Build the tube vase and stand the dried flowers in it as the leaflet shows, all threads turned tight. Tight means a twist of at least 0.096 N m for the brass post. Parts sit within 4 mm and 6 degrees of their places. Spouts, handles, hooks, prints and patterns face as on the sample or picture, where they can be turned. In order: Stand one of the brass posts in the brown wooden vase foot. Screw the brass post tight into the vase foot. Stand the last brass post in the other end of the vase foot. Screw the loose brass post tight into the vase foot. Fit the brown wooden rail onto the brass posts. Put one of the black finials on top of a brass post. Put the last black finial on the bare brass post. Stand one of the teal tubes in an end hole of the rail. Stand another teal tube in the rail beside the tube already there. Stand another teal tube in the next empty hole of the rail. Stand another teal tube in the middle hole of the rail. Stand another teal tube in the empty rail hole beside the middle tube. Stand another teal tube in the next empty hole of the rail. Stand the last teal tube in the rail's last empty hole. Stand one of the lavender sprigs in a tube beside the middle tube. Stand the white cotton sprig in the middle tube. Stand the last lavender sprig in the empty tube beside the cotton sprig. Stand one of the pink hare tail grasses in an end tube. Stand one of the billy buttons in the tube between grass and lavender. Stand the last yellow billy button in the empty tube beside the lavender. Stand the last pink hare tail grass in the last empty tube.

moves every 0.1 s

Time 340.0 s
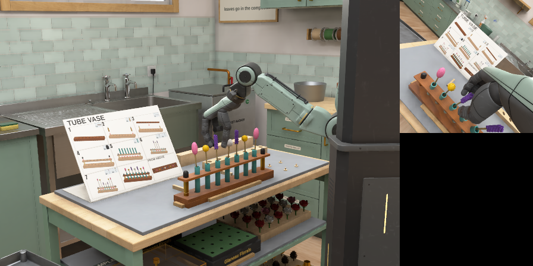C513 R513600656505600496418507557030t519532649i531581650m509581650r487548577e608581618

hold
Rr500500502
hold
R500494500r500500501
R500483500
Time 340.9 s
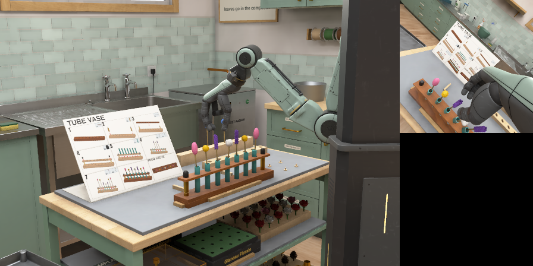C513 R512584657505600496418507557032t519530649i531582650m509582650r487548580e599579622

R489478511
R488489513
R490496510
hold
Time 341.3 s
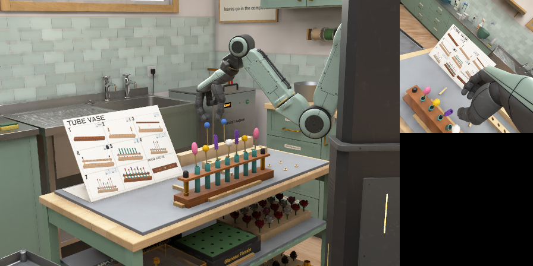C513 R508578662506600495418508556032t519530649i531582650m509582650r487548580e590577626

hold
hold
hold
hold
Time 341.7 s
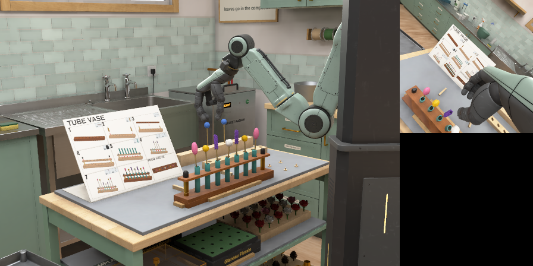C513 R508577662506600495418508557032t519530649i531582650m509582650r487548580e590577626

hold
hold
hold
hold
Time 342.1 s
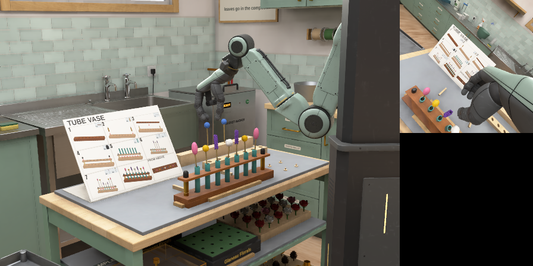C513 R508578662506600495418508557032t519530649i531582650m509582650r487548580e590577626

hold
hold
hold
hold
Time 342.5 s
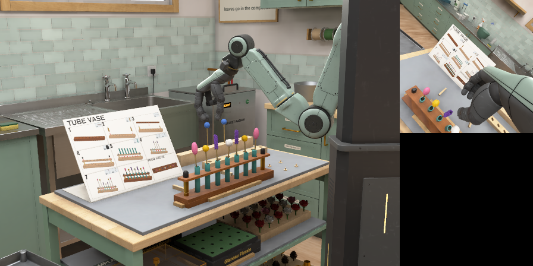C513 R508578662506600495418508557032t519530649i531582650m509582650r487548580e590577626

done
